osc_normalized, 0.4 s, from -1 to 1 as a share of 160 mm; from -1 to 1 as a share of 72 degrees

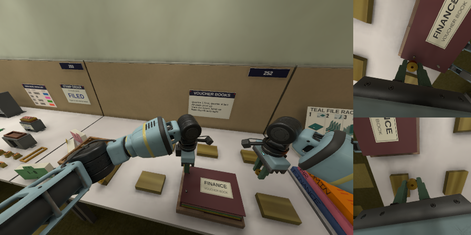R 549 -239 911, 0 0 -100, 98 18 0, 25. L 529 45 893, 0 -1 -100, -99 -16 0, 26. Base. Head 12 31. Camera 202 19 1335, 84 18 -52, 21 -98 0

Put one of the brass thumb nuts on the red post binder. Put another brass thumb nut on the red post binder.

[0.000, 0.000, 0.000, 0.000, 0.000, 0.000, 0.99, -0.006, -0.060, -0.092, 0.000, 0.000, 0.000, 1.00, 0.000, 0.000, 0.000, 0.000, 0.000]
